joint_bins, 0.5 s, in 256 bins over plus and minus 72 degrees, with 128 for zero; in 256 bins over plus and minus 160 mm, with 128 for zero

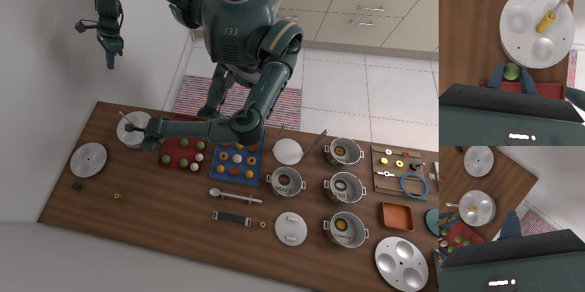R joints 136 67 -120 125 -96 78 67, 447 -293 244, 50 -8 -86, -18 -98 -1, 0. L joints 94 20 -107 81 -78 46 -10, 551 -20 80, 19 -46 -87, -92 -38 0, 34. Torso joints 343. Base. Camera 568 455 833, -24 -29 -93, -67 74 -6

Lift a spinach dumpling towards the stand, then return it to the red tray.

128 128 128 128 128 128 128 0 128 132 127 133 126 126 129 70 128 128 128 128
